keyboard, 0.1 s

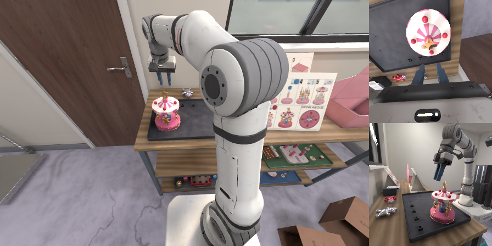R -92 283 564, 2 96 26, -100 0 8, 30. Base. Camera 518, 0 71 71, 100 0 0

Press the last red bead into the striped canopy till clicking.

> d2 r15 i2 q7
